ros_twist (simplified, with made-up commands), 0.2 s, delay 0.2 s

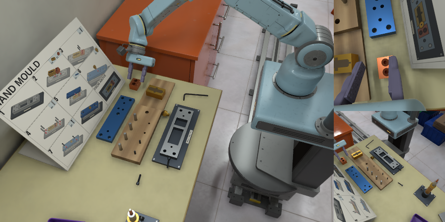R 665 196 795, -1 70 -71, 100 0 -1, 42. Camera 289 852 1520, 21 -58 -79, -95 -33 -1

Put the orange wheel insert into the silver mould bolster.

twist: {linear: {x: 0.000, y: 0.000, z: 0.000}, angular: {x: 0.00, y: 0.00, z: 0.00}}
gripper: {position: 0.042}
